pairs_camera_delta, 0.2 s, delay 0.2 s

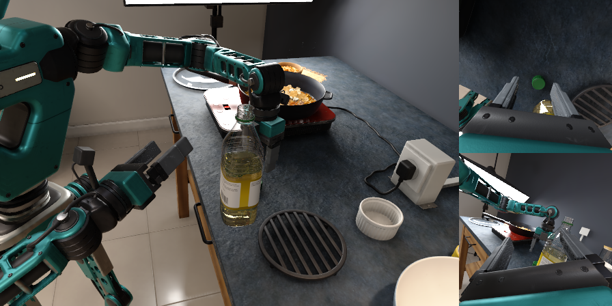R -115 -9 608, 55 -61 57, 69 -5 -72, 94. L 72 15 812, -3 82 58, 65 45 -61, 65. Camera 1446, 4 -82 -57

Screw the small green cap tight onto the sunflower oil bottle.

R: position x=+15 y=+19 z=+18 rotation rx=+7.4 ry=+6.4 rz=+13.5 | L: position x=-1 y=+11 z=-10 rotation rx=+0.1 ry=-6.9 rz=-3.9
